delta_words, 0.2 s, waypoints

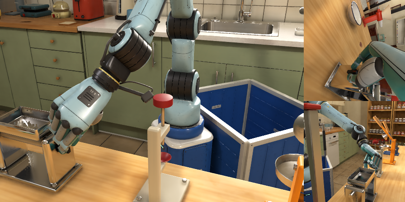R -199 371 576, -50 84 21, -38 0 -92, 6, tips 19 37 148, 19 70 148, 8 52 80, -11 49 72, -25 48 65. Camera 1279, -1 41 91, 100 1 0

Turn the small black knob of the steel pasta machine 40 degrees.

R left 1 away 1 tipnear 3 tipleft 1 close 6t500506498i501493499m500500497r499501497l500501498
